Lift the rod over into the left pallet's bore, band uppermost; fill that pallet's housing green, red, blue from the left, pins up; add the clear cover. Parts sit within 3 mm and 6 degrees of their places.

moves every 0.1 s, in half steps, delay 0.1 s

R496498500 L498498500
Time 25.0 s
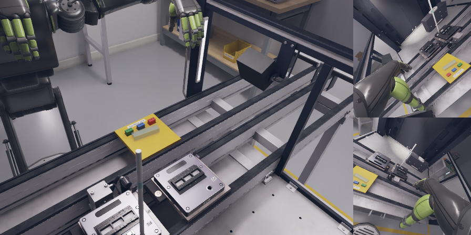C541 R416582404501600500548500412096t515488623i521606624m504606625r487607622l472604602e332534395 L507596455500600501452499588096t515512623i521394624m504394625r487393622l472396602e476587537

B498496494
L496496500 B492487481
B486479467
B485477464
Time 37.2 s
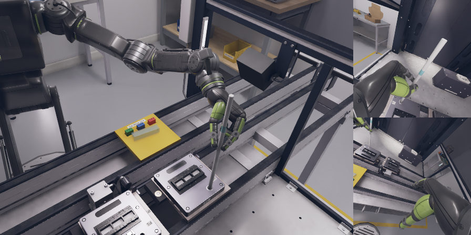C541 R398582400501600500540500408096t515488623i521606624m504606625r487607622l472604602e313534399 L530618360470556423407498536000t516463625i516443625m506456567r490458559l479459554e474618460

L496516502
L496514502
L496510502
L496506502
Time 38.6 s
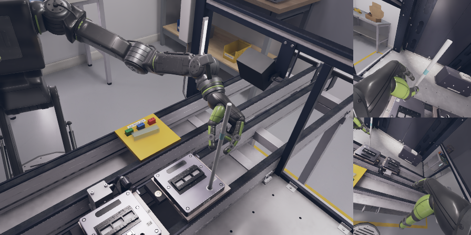C541 R398582400501600500540500408096t515488623i521606624m504606625r487607622l472604602e313534399 L532623366470556423407498536008t515470625i516437626m506456568r490458561l478460555e475621468

L463516567516510486500m500499503
L439520555520512482500m500500502r499500502l500500502
L429524546524514481500m500500502r499500502
L429526544524516481500
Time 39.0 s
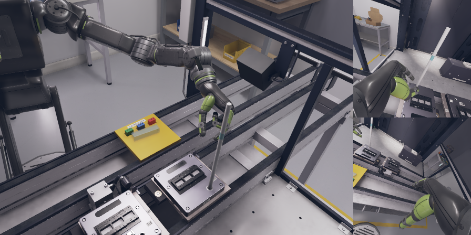C541 R398582400501600500540500408096t515488623i521606624m504606625r487607622l472604602e313534399 L525627379471567431409503541011t515471625i515435626m506456572r490459563l479462558e477623482

L427526544524516481500m500500502r500500502l500500501
L427526544524516481500
L429526546524516481500m500501501r500501501
L429526546524516483500r500501501
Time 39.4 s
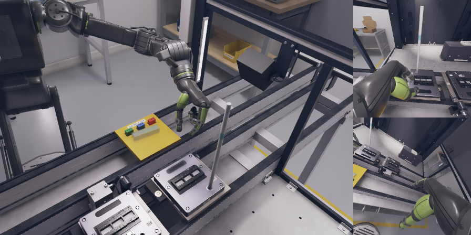C541 R398582400501600501540500408096t515488623i521606624m504606625r487607622l472604602e313534399 L511634389476582448415508552011t515471625i515435626m507456574r490459565l478461559e477621496

L427526544526516483500
L427528544526516481500
L427528544524516481500
L429528544524514481500
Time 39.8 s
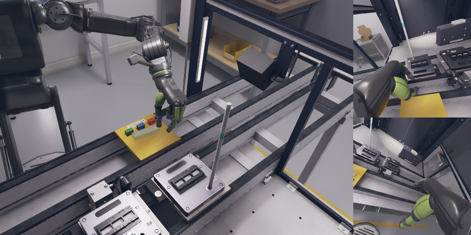C541 R398582400501600500540500408096t515488623i521606624m504606625r487607622l472604602e313534399 L496640400484593466422509562010t515471625i515435626m507457574r490460566l478461559e477613507

L429530544524514481500
L429528544524514483500
L433526543522514484500
L441524537520512484500
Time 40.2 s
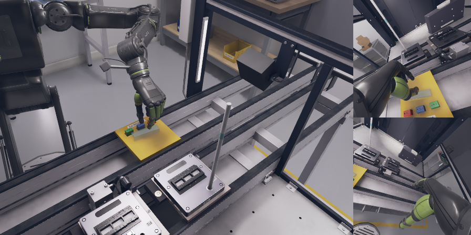C541 R398582400501600500540500408096t515488623i521606624m504606625r487607622l472604602e313534399 L481647411495599485431508572010t515471625i515435626m507457574r490460566l478461559e477605512

L457516527514508488500
L474508515508506494500
L486504508
L494500502502502500500
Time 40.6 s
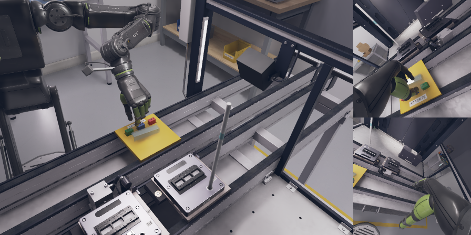C541 R398582400501600500540500408096t515488623i521606624m504606625r487607622l472604602e313534399 L472651417503600495436506577010t515471625i515435626m507457574r490460566l478461559e477605512

hold
hold
L496496500
hold
hold
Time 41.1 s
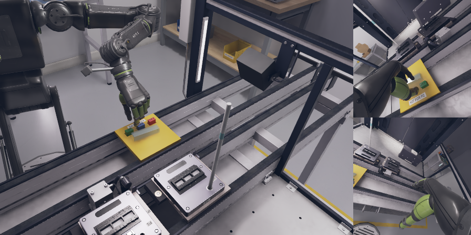C541 R398582400501600500540500408096t515488623i521606624m504606625r487607622l472604602e313534399 L472652417503600496437505578010t515471625i515435626m507457574r490460566l478461559e477605512

hold
L488502494t500499500i500501500
L476508485
L470516479500502498500
L472522477
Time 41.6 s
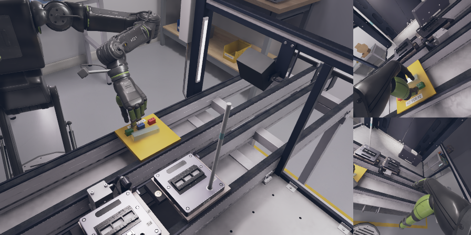C541 R398582400501600500540500408096t515488623i521606624m504606625r487607622l472604602e313534399 L469653415503600496437505578009t515471625i515436626m507457574r490460566l478461559e477611510

L480528486
L492530498
L504520506e502486514
L510508510
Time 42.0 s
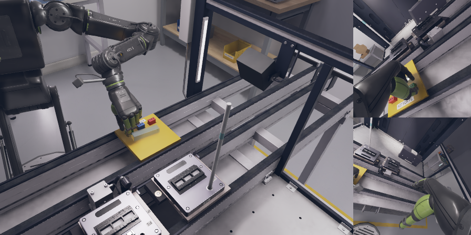C541 R398582400501600500540500408096t515488623i521606624m504606625r487607622l472604602e313534399 L466660413504600496438505578009t515470625i515436626m507457574r490460566l478461559e476620506

L512500512
L510498510t499494500i500505500
L506498506
Lt500494500i501506500
